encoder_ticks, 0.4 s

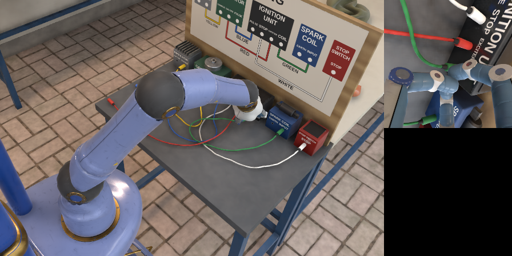R joints 47 30 37 102 8 24 -22, 630 -100 51, 55 20 -81, 84 -13 53, 1, tips 0 5 124, 10 3 135, -10 3 135. Torso joints 377. Base. Camera -163 -535 910, 52 44 -73, 69 -72 5
2588,2393,2472,3208,2143,2325,1801,1,0,5,124,10,3,135,-10,3,135,377,0,0,2048

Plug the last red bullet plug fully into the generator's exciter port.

2674,2334,2592,3285,2173,2375,1676,28,0,-23,134,19,11,133,-19,11,133,377,0,0,2048
